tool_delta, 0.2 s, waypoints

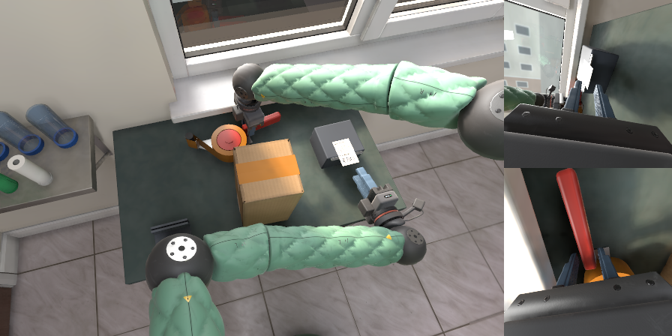R 9 769 483, -1 100 0, 42 0 -91, 36. L 316 713 295, -26 26 93, 7 97 -25, 24. Base. Camera 805, 3 91 40, 100 -3 0

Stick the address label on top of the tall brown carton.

R501501465499499500500 L500500525 B500500500
